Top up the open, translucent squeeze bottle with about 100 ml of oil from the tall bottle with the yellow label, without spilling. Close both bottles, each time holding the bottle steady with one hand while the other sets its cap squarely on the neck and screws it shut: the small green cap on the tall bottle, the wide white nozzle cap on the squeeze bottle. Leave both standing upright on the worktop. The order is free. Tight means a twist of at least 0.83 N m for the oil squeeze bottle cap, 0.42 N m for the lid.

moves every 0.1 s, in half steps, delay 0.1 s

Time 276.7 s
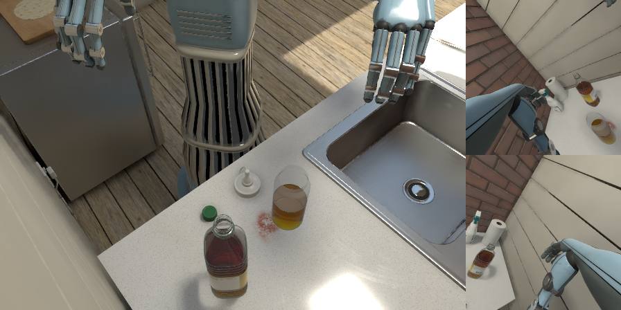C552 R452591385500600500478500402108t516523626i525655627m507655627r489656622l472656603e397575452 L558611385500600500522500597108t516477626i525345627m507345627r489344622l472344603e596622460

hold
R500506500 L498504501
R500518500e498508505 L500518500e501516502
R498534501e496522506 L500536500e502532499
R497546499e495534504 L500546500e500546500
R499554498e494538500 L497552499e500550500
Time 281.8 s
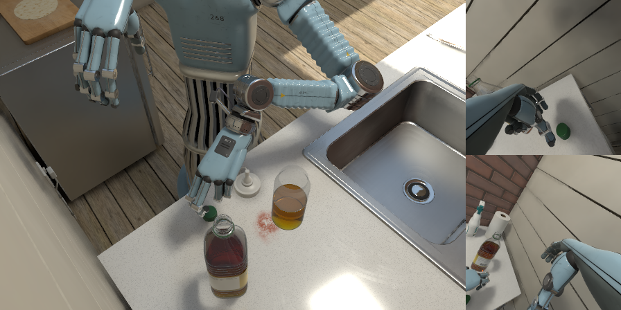C552 R452611385500600500478500402108t516523626i525655627m507655627r489656622l472656603e395591452 L483692373500600501550499587062t516450628i526372627m506372627r490437572l479439563e570667434

L493520498
hold
hold
hold
L499514498t500495500i500505500m500505500
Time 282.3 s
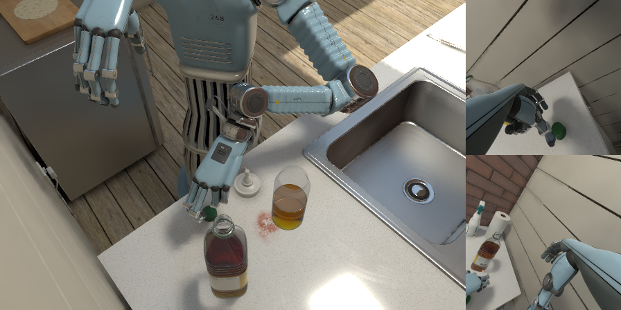C552 R452611385500600500478500402108t516523626i525655627m507655627r489656622l472656603e395591452 L481696373500600500549500587062t516450628i526372627m506372627r490437572l479439563e568670434

L497530499
L499544498t500495500i500505500m500505500
L499550498t500495500i500505500m500505500
L498540501i500505500m500505500
L498524501t500496499i500505500m500505500
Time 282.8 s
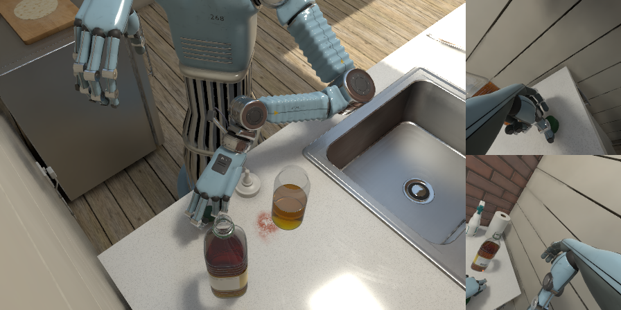C552 R452611385500600500478500402108t516523626i525655627m507655627r489656622l472656603e395591452 L481706372500600500549500587048t516444628i526379627m506379627r490437572l479439563e567675437

L501512502t500496499i500505500m500505500
Lt500496499i500505500m501505500
Lt500495499i500505500m501505500
Lt500495499i500505500m500505500
Lt499500500i500505500m499500500
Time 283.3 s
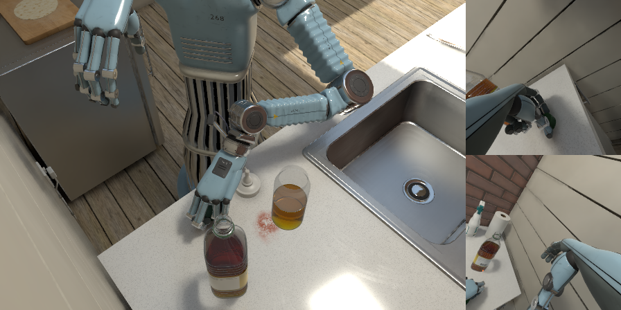C552 R452611385500600500478500402108t516523626i525655627m507655627r489656622l472656603e395591452 L481708373500600500549500587033t517436627i526386627m507387627r490437572l479439563e567676438

Lt499498500i500502500m500502500
Lt500492499i499504499m500505498r500500497l501500497
Lt501485498i499507499m500509498r500500496l501500496
Lt501485498i499508499m500509498
Lt501485498i499509499m500510498r500500496l501500496
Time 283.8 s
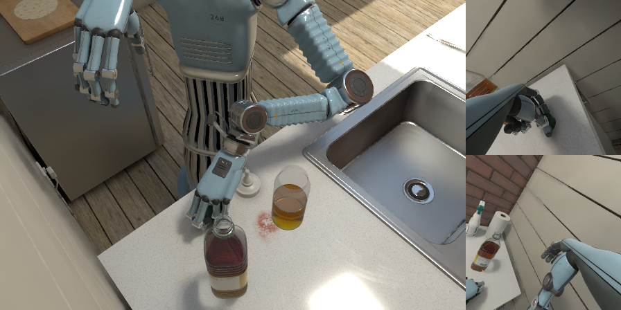C552 R452611385500600500478500402108t516523626i525655627m507655627r489656622l472656603e395591452 L481708373500600500549500587030t516434627i526388627m507388627r490438569l479439559e567676438

L500498500r500500496
R501506497499500496500 L500490500i498510498r500500496l501500497
R502512493499500492500 L500478500r500500496l501500497
R503524486499498487500 L502462499
R505536481497498482500 L506446500500496500500r499500496l500500497
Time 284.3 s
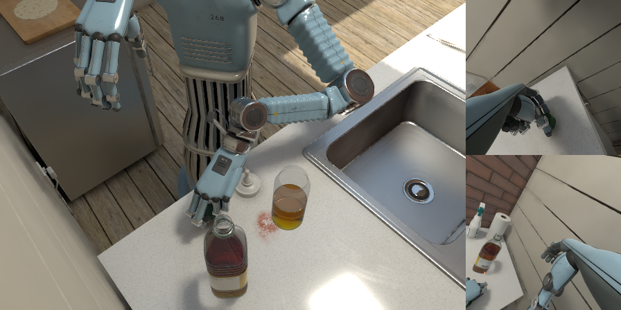C552 R453613383504600499478500402108t516523626i525655627m507655627r489656622l472656603e394592452 L481705372500600500549500587029t516433627i525388627m507388627r491438563l479439555e567675437

R507550474494498474500 L517432500500490500500
R507558467495498470500 L530422499500484500500r499499497l500499497
R508564465496496467500 L543418496500476500500
R511566461495496465500 L552418495502470499500
R511568461494498464500 L555420493502466499500r500498499
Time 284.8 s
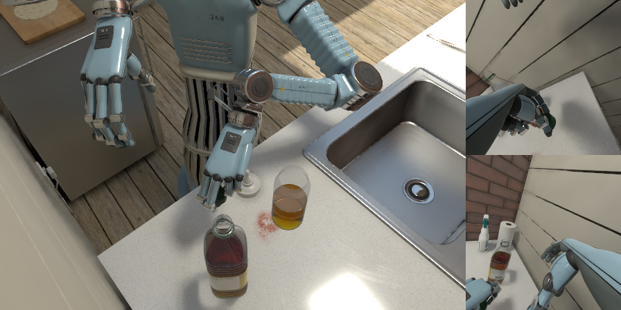C552 R456628374530595496481502402108t516523626i525655627m507655627r489656622l472656603e387606450 L489685372500600500535500594029t516434627i525388627m507388627r490438559l478438551e569667433

R509568462494498464500 L557420493500466500500
R509570462494498464500 L554424494500466500500
R513570461492498464500 L548430492501466497500t502485497r499498499
R514568458493496466500 L538440487501464497500e487446473
R515568456495496465500 L526446485502464499500e487434473
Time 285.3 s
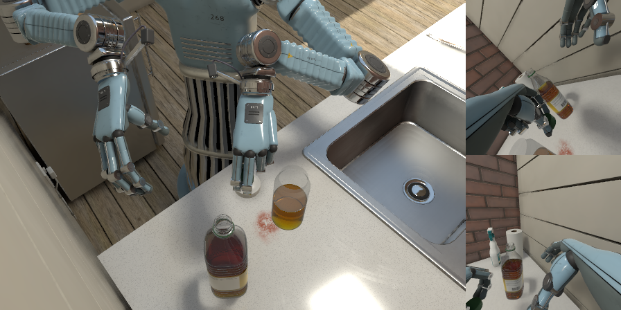C552 R461647363561579493485502401108t516523626i525655627m507655627r489656622l472656603e381627450 L503664369500600500503500600029t516434627i525388627m507388627r490436558l478438551e569656428

R519570456494498464500 L520452486502464499500e483436472
R521570455494498464500 L518456485499464498500e477442475
R520568453494496464500 L517458483499466498500e472444477
R522566453495496465500 L515456483500466500500e473434481
R524570452497498465500 L513458484500466500500e480422486
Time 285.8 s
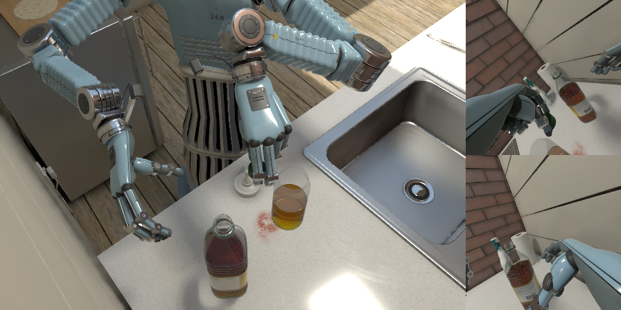C552 R467664350584554493491502400108t516523626i525655627m507655627r489656622l472656603e383648449 L509652365500600500469500595029t516433627i525388627m507388627r490436558l478438551e564639421

R523568454497498465500 L516458485500466500500e483412494
R518556465495498472500 L515464488500472500500e485420500
R520540475496498480500e528476474 L510472492500480500500e488442503
R514534475498500484500e530436462 L508478493500484500500e488454503
R504530471499502486500e543438462 L510478492500482500500e483456505
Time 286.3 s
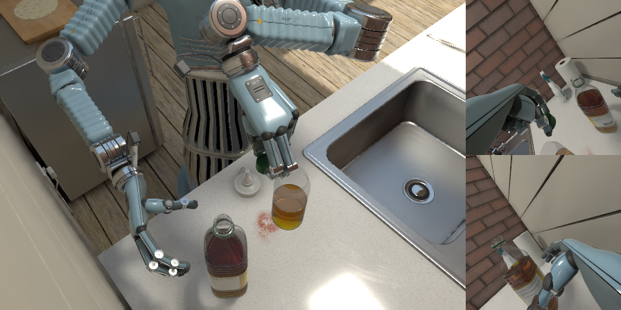C552 R474678341596529496495501400108t516523626i525655627m507655627r489656622l472656603e393655444 L512642361500600501445499583029t516433627i525388627m507388627r490435558l478438551e559619420

R502532467498502484500 L511470489500474500500e475444503
R508534471497498482500 L512460487499468498500e465434505
R509528479499498486500 L513456484499466498500e457432506
R508516488499500492500 L515456483500466500500e454436508
R504508494 L516456485498466501500e449442507
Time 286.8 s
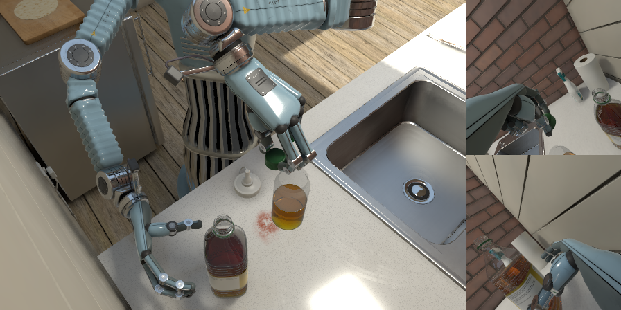C552 R476686334599515496496500400108t516523626i525655627m507655627r489656622l472656603e407650436 L516633357500600501424499565029t516433627i525388627m507388627r490435558l478438551e551602421

L514456486497466499500e447450508
L512460487499470498500e446460506
L511468489500474500500e452472504
L508478493500482500500e465482503
L505484496499490498500e477490502
